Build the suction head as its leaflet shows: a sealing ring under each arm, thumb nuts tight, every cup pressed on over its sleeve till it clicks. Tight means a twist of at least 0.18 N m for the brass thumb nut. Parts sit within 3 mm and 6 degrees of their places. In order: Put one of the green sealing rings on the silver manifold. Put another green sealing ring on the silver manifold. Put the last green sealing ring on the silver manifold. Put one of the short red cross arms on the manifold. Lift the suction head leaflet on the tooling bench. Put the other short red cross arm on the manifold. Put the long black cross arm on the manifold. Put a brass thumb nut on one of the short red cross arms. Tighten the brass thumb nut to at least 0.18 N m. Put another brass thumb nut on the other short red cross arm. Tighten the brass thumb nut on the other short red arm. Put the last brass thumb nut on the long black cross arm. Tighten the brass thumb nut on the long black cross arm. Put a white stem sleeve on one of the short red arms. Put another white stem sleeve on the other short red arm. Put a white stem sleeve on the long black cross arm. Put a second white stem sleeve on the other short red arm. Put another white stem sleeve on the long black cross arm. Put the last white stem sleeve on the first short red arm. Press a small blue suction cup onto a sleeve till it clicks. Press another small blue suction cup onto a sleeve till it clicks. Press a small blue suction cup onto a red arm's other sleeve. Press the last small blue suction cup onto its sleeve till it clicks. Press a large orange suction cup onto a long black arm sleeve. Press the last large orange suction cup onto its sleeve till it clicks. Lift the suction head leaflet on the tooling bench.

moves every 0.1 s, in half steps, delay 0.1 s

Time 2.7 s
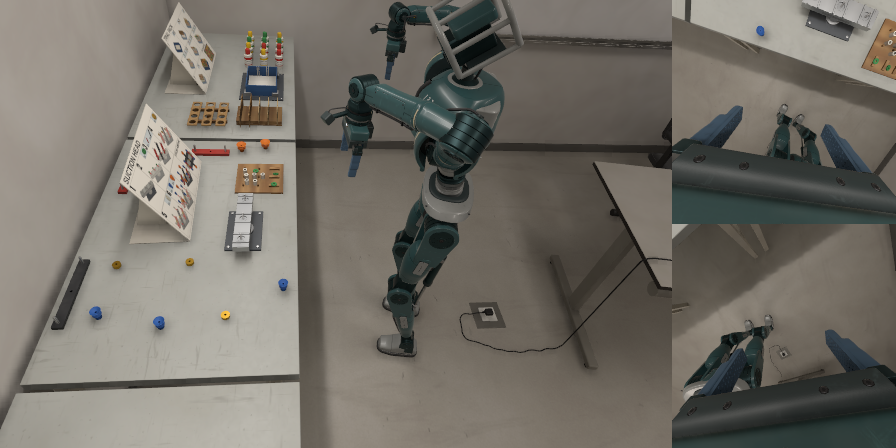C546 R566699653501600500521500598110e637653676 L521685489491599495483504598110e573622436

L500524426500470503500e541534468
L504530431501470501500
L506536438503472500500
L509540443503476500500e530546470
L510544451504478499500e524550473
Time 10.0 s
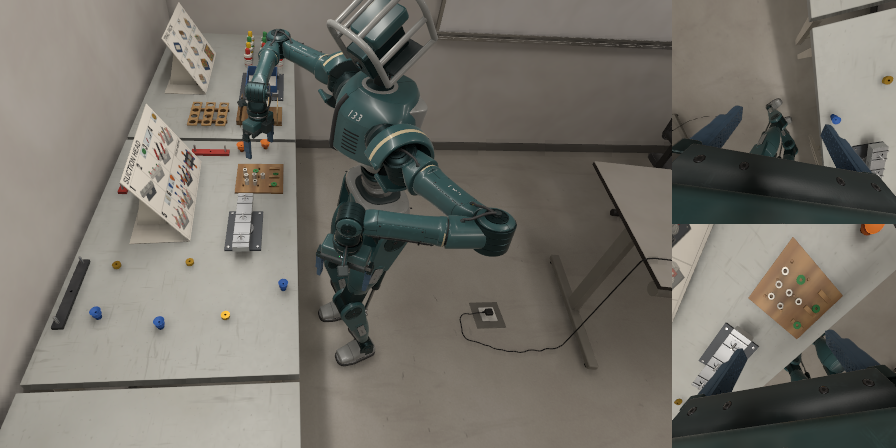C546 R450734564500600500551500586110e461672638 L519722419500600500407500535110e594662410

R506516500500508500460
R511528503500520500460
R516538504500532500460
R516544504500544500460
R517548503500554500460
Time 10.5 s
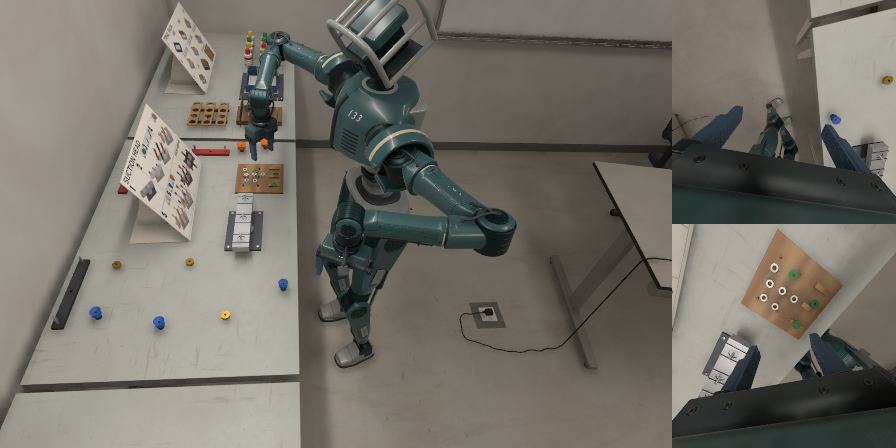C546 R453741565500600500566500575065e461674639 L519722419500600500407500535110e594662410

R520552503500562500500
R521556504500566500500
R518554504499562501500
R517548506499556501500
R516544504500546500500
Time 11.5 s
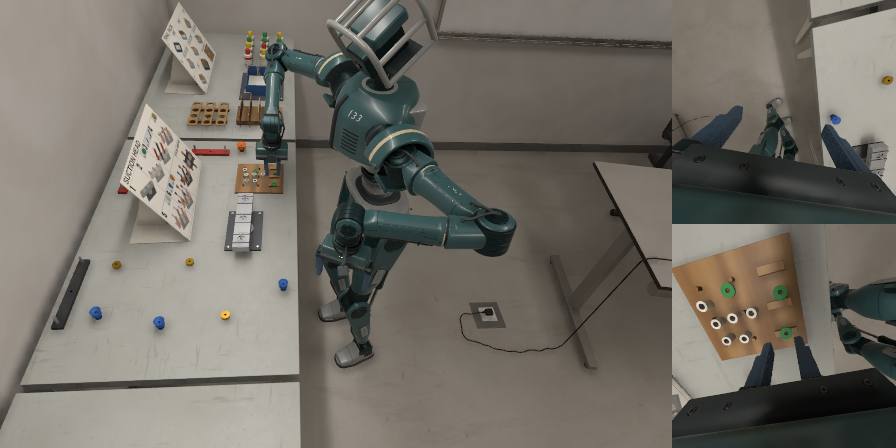C546 R461764566500600500600500507030e461684638 L519722419500600500407500535110e594662410

hold
hold
R500512500
R501524499500502500500
R504536499499502499500
R503540500
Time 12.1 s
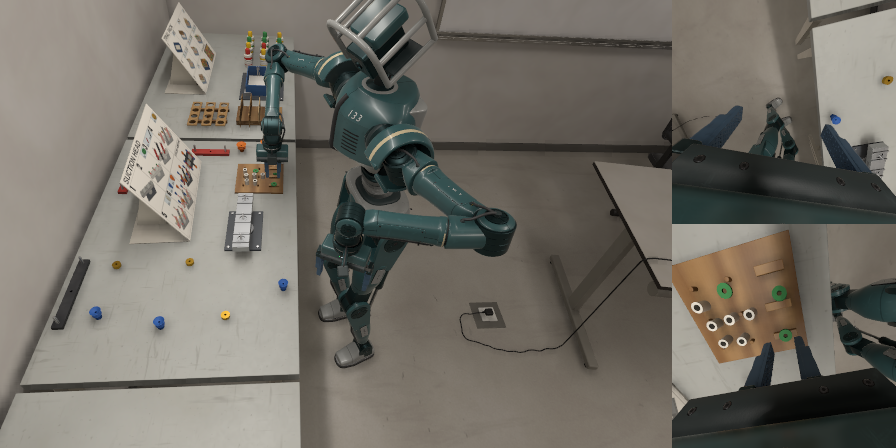C546 R461766566500600500600500507030e461685637 L519722419500600500407500535110e594662410

R503536500
R500528500
R499518499
R500510500500500500497
R500506500500500500496
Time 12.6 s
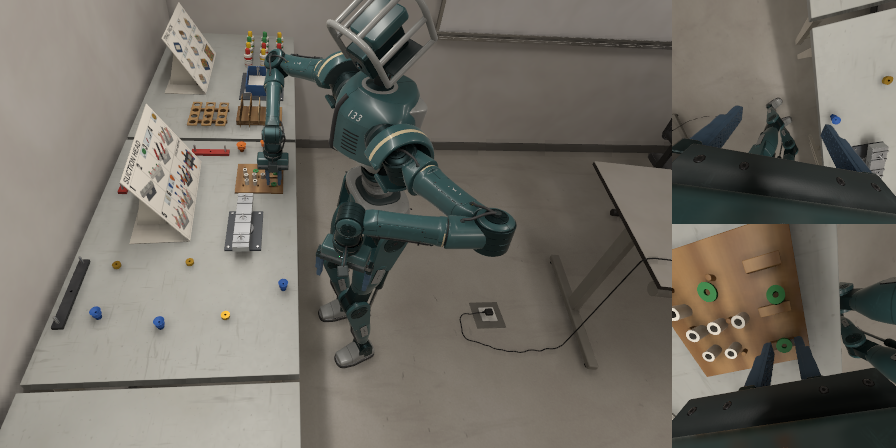C546 R461775566500600500600500507030e461689635 L519722419500600500407500535110e594662410

R500504500500500500497
hold
R497502500500500500497
hold
R499502501499500501497
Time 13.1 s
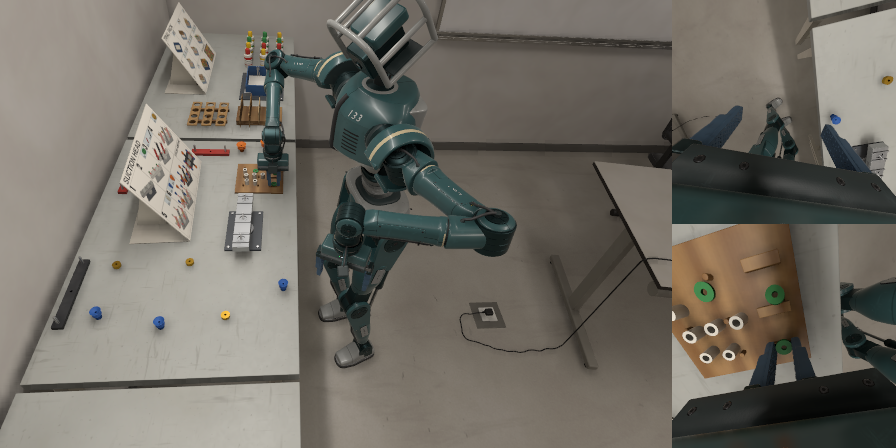C546 R462776566501600500600499507022e461689635 L519722419500600500407500535110e594662410

hold
hold
R499492501
R500480500
R500458494
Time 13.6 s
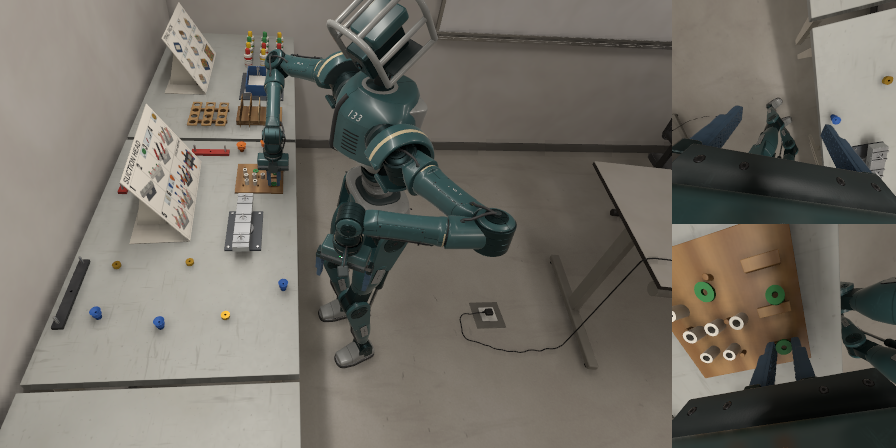C546 R461775566500600499600500507021e461689636 L519722419500600500407500535110e594662410

R497440486
R492428460e473478473
R486428432
R479440408
R475458392
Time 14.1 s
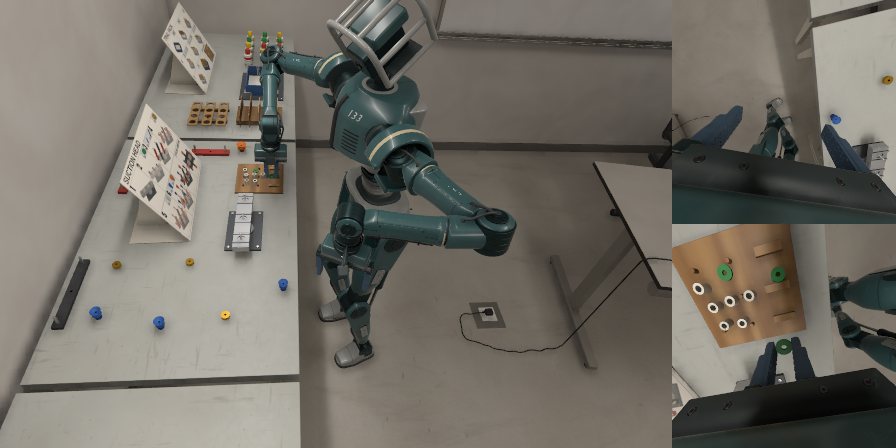C546 R460759558500600499600500507021e456684631 L519722419500600500407500535110e594662410

R473472383
R473480380
R473488380500500500500
R473494380e475500381
R473496380
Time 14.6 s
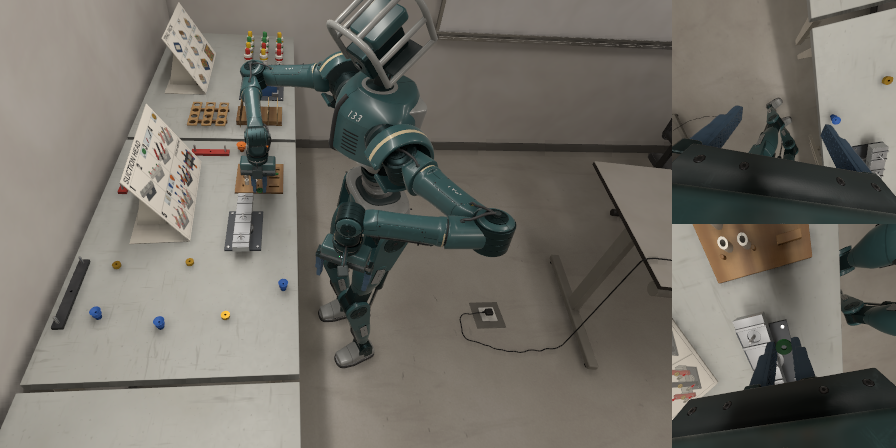C546 R453752527500600500600500507021e442686601 L519722419500600500407500535110e594662410

R473496380
R475496387
R476498397
R480502415
R483504435
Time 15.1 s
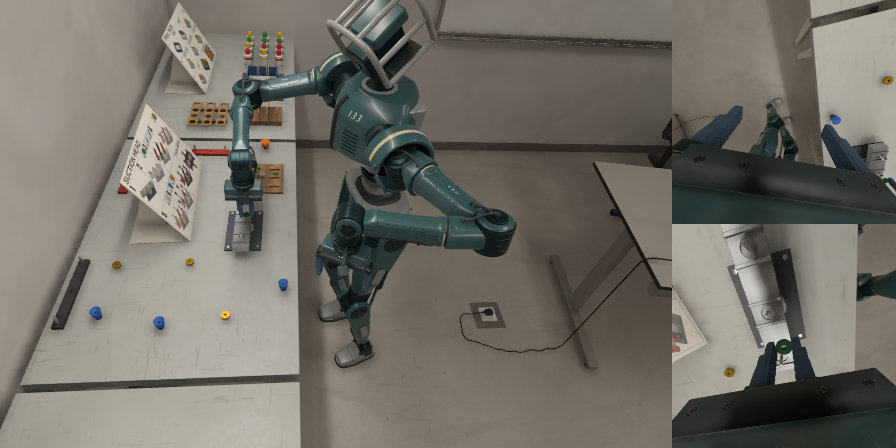C546 R446751496500600500600500507021e442686571 L519722419500600500407500535110e594662410

R487508459
R493510476
R496508490
hold
hold
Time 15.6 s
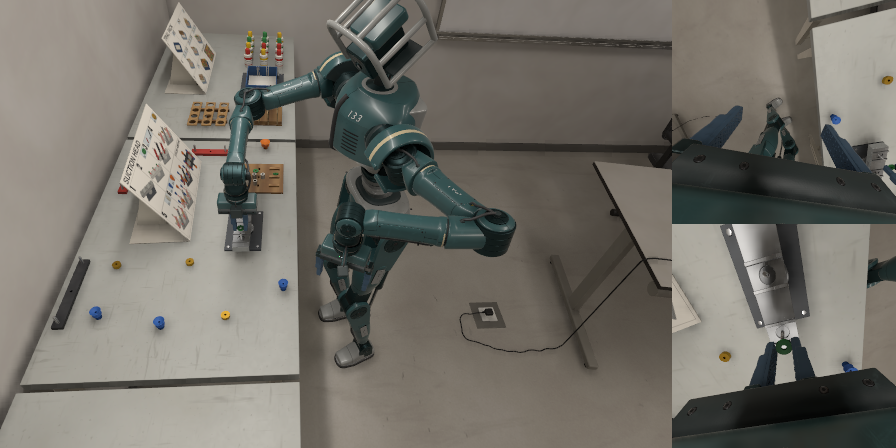C546 R444753486500600500600500507021e445687560 L519722419500600500407500536110e594662410

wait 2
R500500500
R500502500
R499506499
R497510500
R497510500
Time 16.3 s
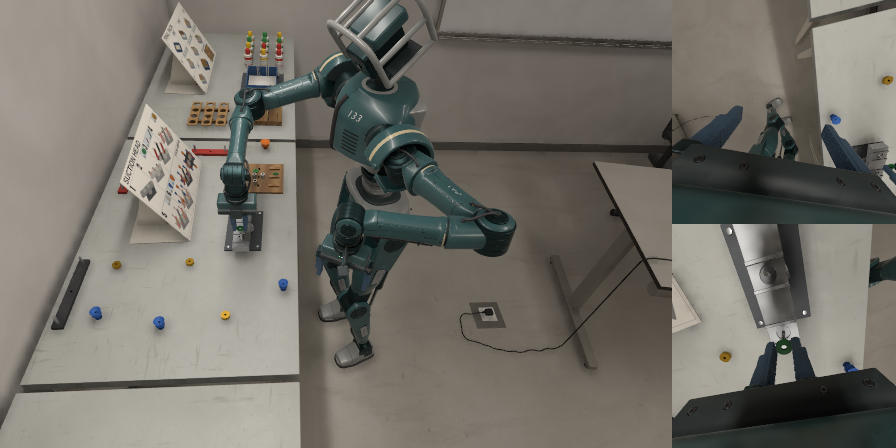C546 R443753486499600500600501507021e445687560 L519722419500600500407500535110e594662410

R499510499
R500510500
R500510500
R500510500
R500510500
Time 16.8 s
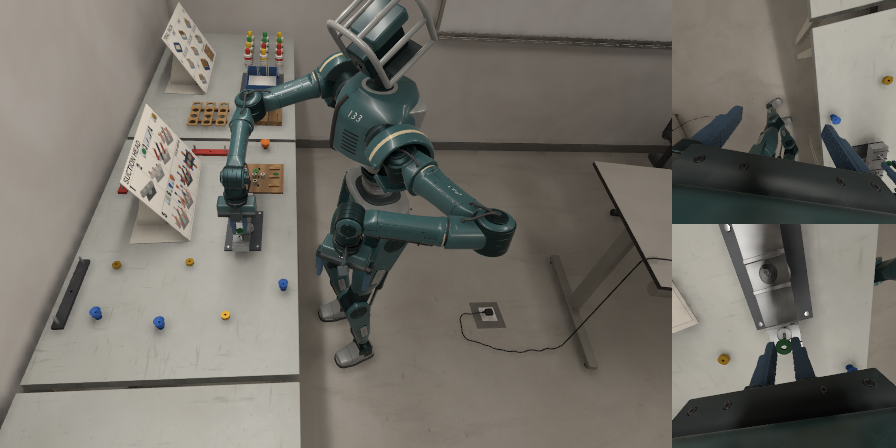C546 R443756486499600500600501507021e445688560 L519722419500600500407500535110e594662410

R500510500
R500510500
R500510500
R500510500
R500500500
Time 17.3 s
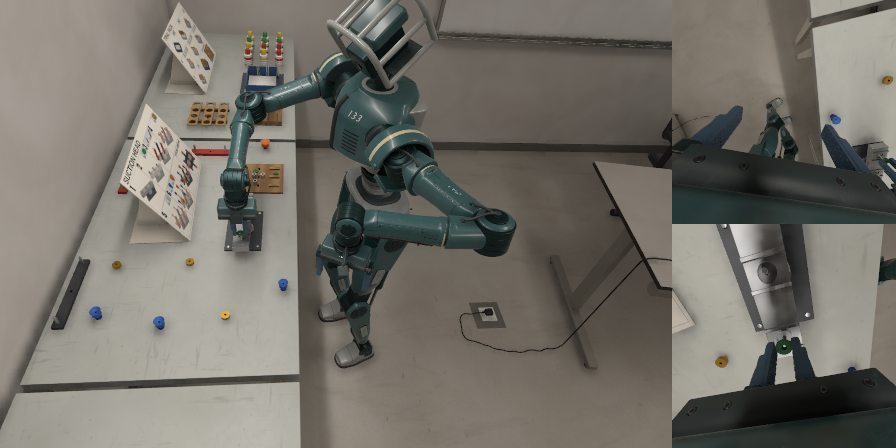C546 R443758486499600500600501507021e445690560 L519722419500600500407500535110e594662410

hold
hold
hold
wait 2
R500494500
R500488500
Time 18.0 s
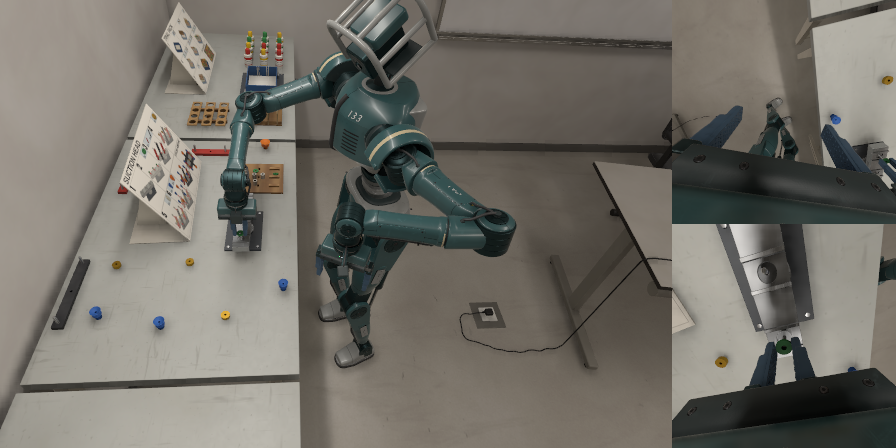C546 R443759486499600500600501507021e445690560 L519722419500600500407500535110e594662410

R500486500
R500488500
hold
hold
hold
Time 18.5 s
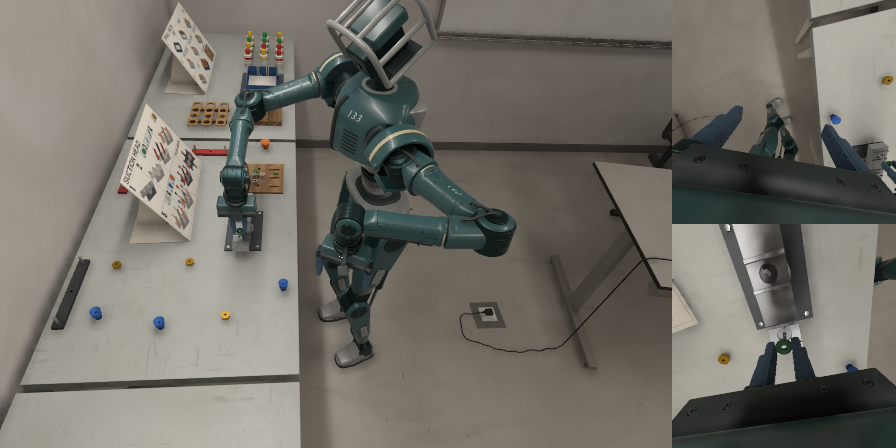C546 R443756486499600500600501507021e445688560 L519722419500600500407500535110e594662410

hold
R503504500
R503508500
R501510501
R500510500
R500512500
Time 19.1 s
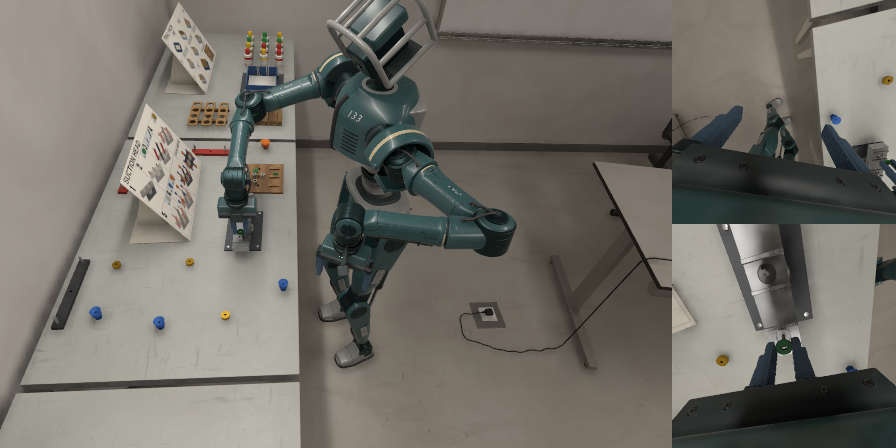C546 R443757486499600500600501507021e445689560 L519722419500600500407500535110e594662410

R500512500
R500512500
R499512499
R499512499
R500510500
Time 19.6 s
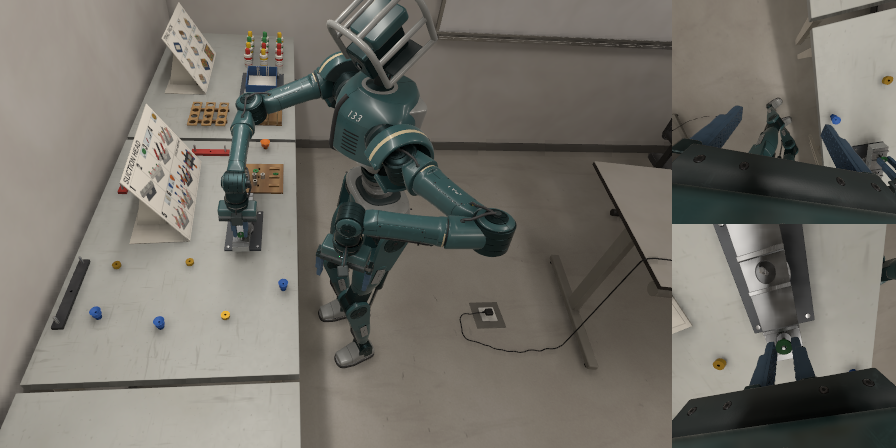C546 R443761486499600500600501507021e446690560 L519722419500600500407500535110e594662410

R500500500
R500496500
hold
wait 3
R500494500
R500488500
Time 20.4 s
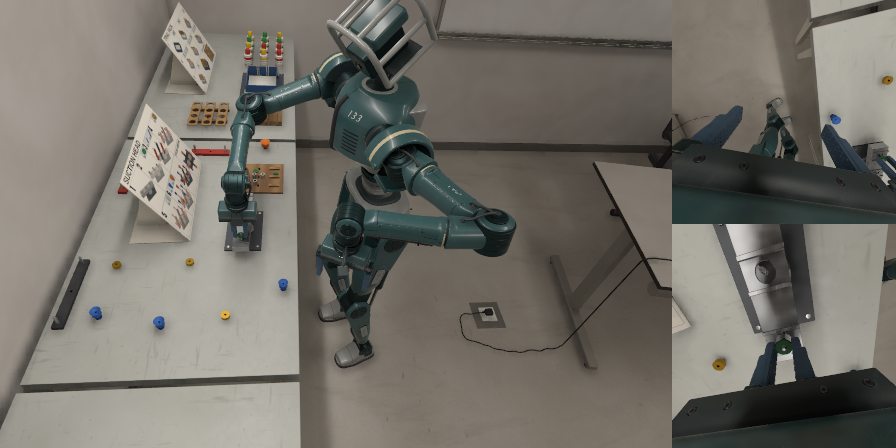C546 R443761486499600500600501507021e446691560 L519722419500600500407500535110e594662410

R500484500
R500482500
R500484500
R500486500
R500492500500500497500
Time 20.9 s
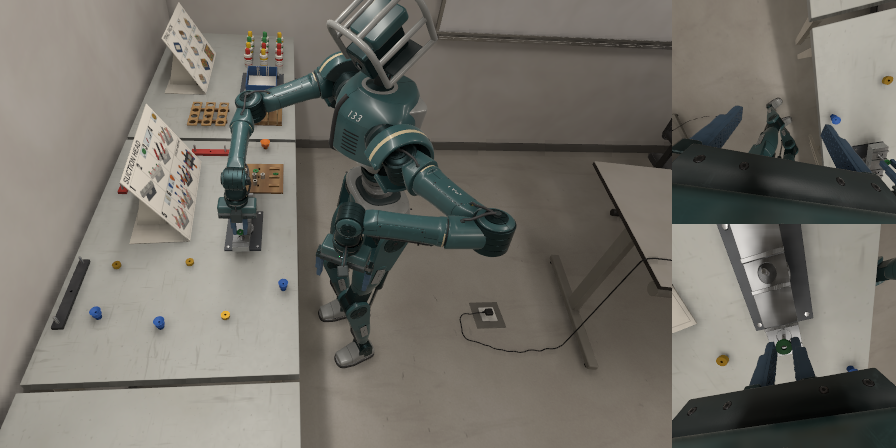C546 R443757486499600500600501507021e445689560 L519722419500600500407500535110e594662410

hold
R500502500500500500500
hold
hold
R501502501
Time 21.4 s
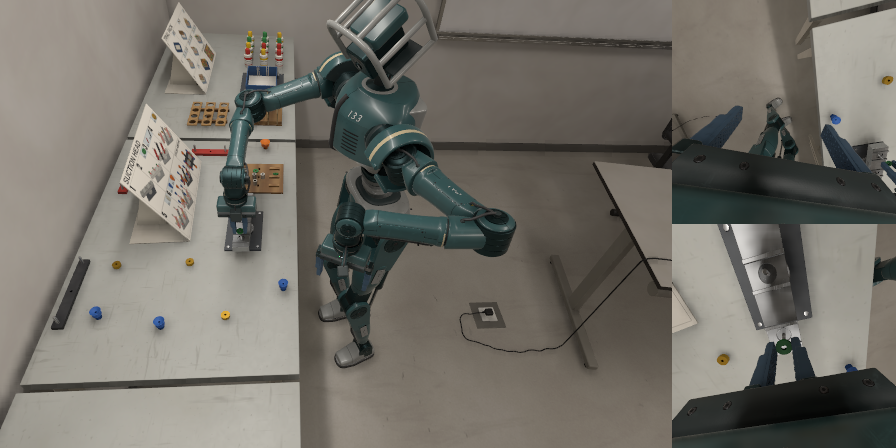C546 R443756486500600500600500507021e445688560 L519722419500600500407500535110e594662410

R501506504
R500508503
R499508501
R500510500
R500510500
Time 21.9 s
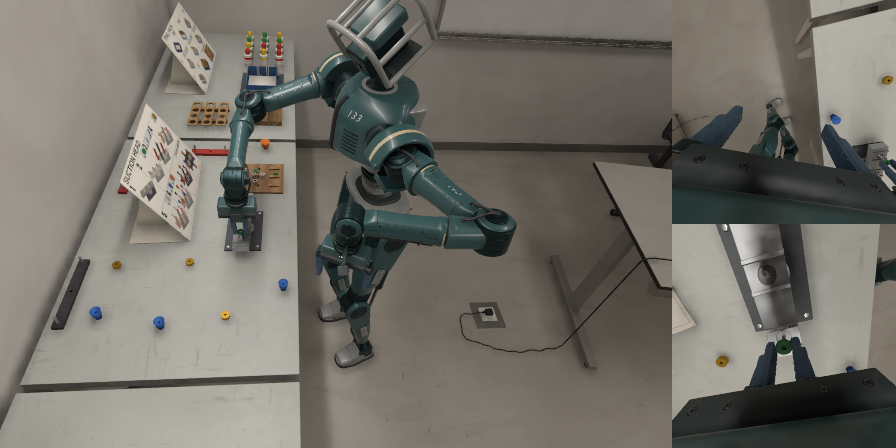C546 R443757486500600500600500507021e445689561 L519722419500600500407500535110e594662410

R500510500
R500510500
R500512500
R500510500
R500510500
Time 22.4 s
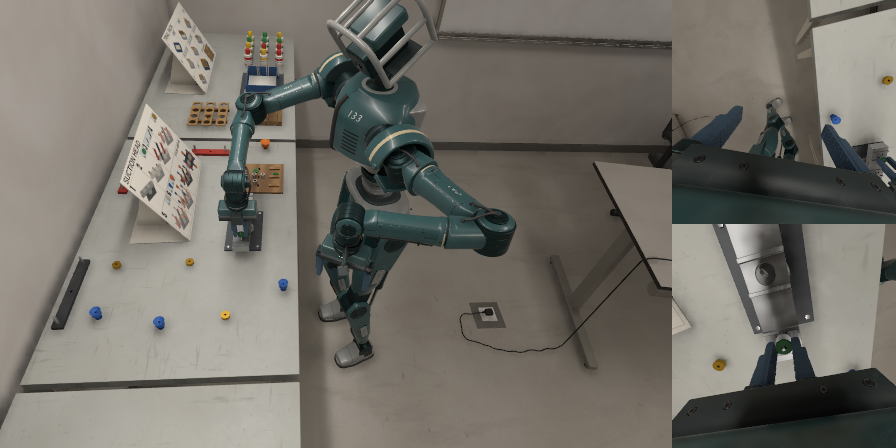C546 R443760486500600500600500507021e446691560 L519722419500600500407500535110e594662410

R500510500
R500512500
R500512500
R500510500
R500508500
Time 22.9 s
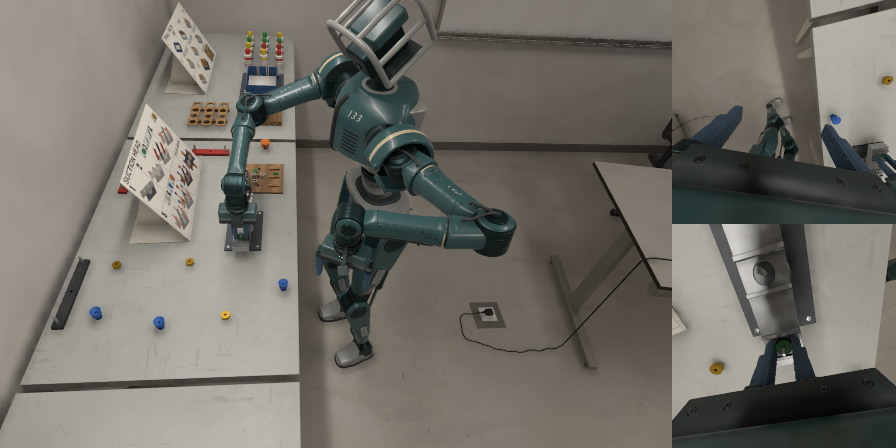C546 R443763486500600500600500507021e446692560 L519722419500600500407500535110e594662410

hold
hold
R500502500500500500509
hold
hold
hold
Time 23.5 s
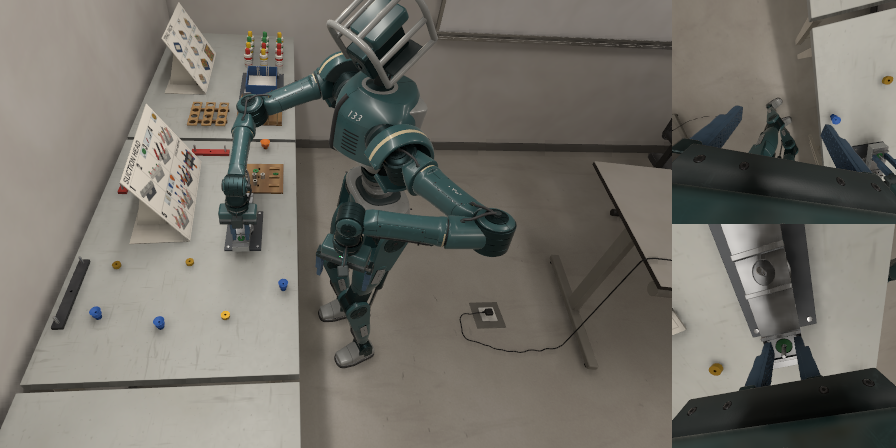C546 R443764486500600500600500507029e446692560 L519722419500600500407500535110e594662410

R500500500
R500490500
R500478503
R500456511
R501442527500502500500
R498446561500506500500
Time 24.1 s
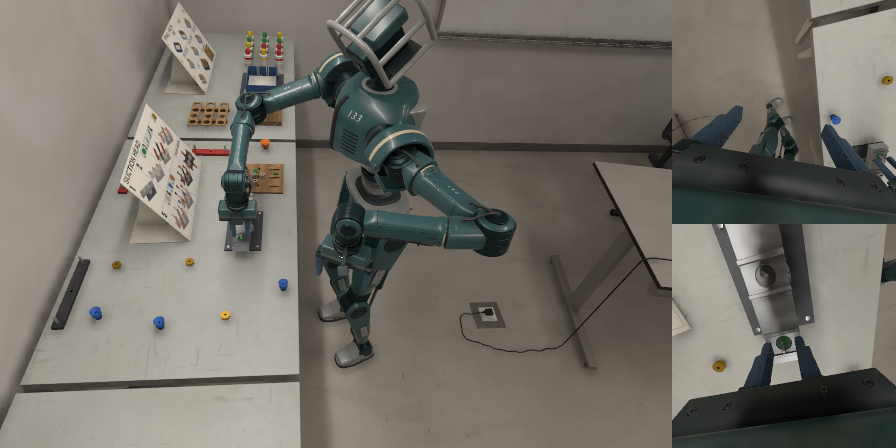C546 R443761487500600500600500507030e445690561 L519722419500600500407500535110e594662410

R498460595500508500500
R497476619500512500500
R497492627501514499500
R497502630501516499500
R498508632501516499500
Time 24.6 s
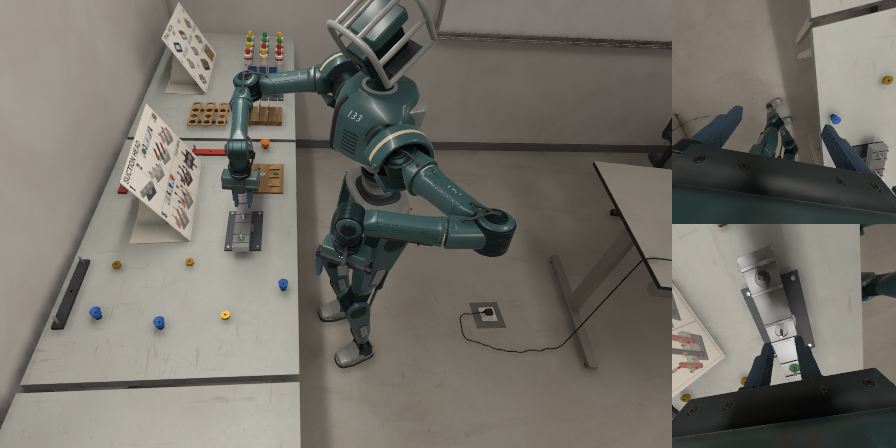C546 R443750512500600499600500498030e440685587 L519722419500600500407500536110e594662410

R498512632501516499500
R498512632501518499500
R500512630501518499500
R500510630501516499500
R498514632503516500500
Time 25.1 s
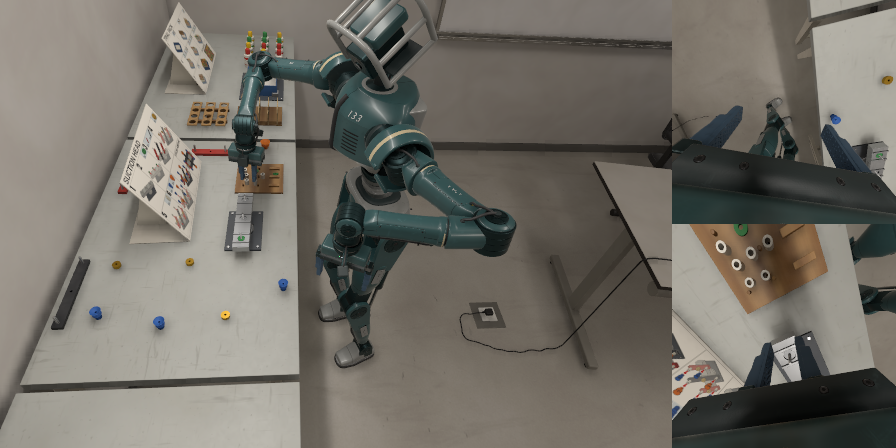C546 R442752547500600499598500482030e449683621 L519722419500600500407500535110e594662410

R497518627501516501500
R498528617500514500500
R498538606500510500500
R498546581501506499500
R498548552501504499500
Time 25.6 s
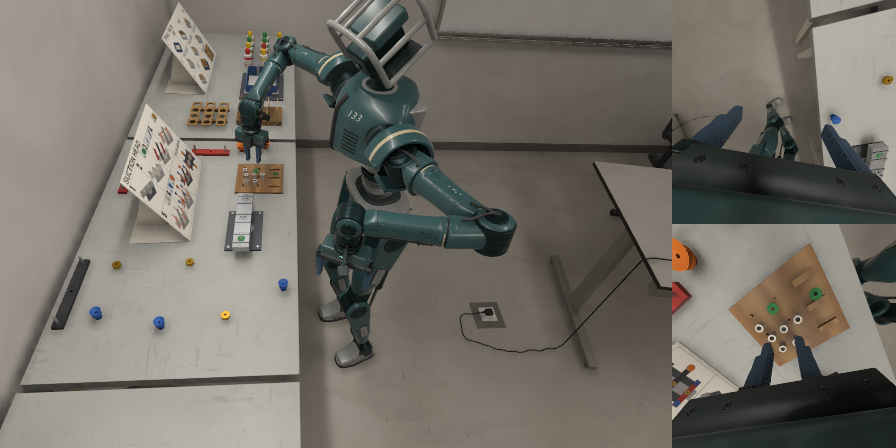C546 R442758579500600499595500470030e470680646 L519722419500600500406500535110e594662410

R497540525
R499528510
hold
R500504500
hold
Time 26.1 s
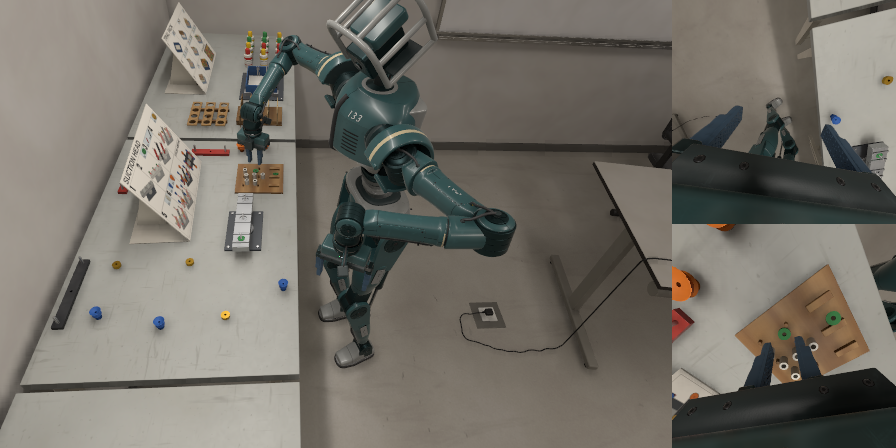C546 R442767587501600500595499468030e473681648 L519722419500600500407500535110e594662410

hold
R501512499e496498499
R503524500e492500494
R500532500500500503500
R500536500
R500534500
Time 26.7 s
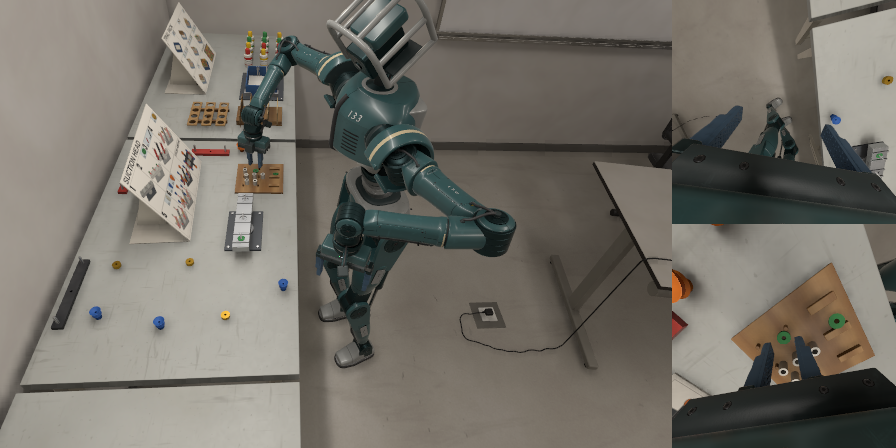C546 R442771587500600500595500468030e471681647 L519722419500600500407500535110e594662410

R500526500
R500518500
R500510500500500500497
R500506500500500500496
R500504500500500500497
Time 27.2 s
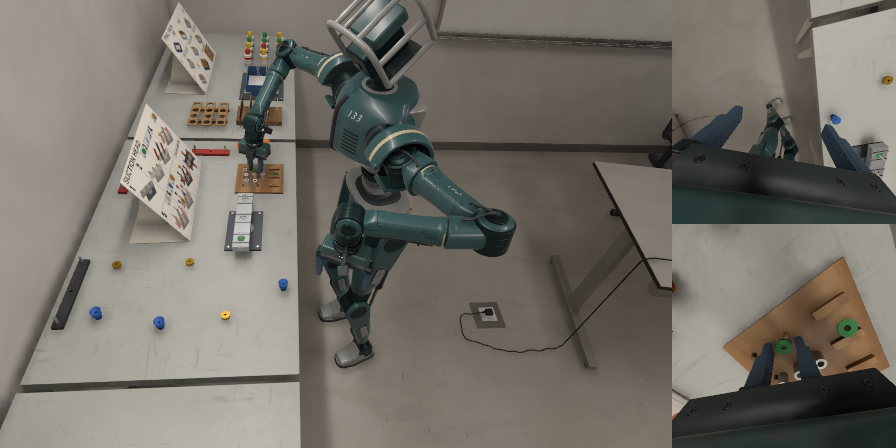C546 R442778587499600500595500468027e470684645 L519722419500600500407500535110e594662410

hold
R499504501500500500497
hold
R496502501500500500497
hold
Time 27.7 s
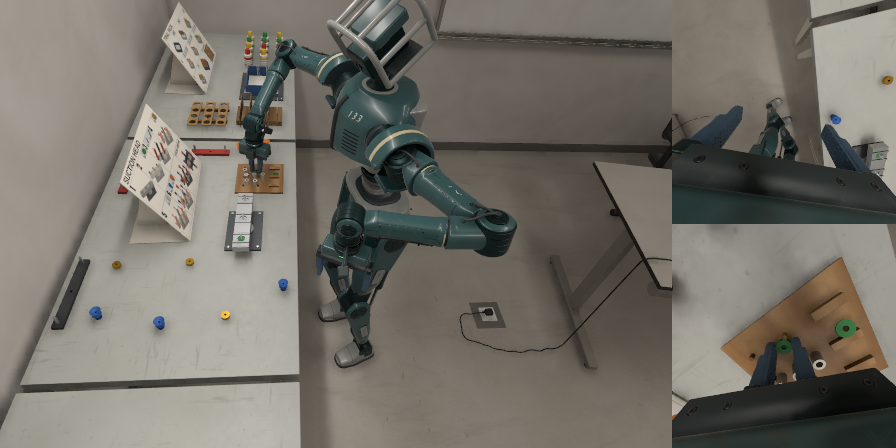C546 R442778587500600500595500468022e470684645 L519722419500600500407500535110e594662410

hold
R499494501
R499480501
R499458499
R501440493
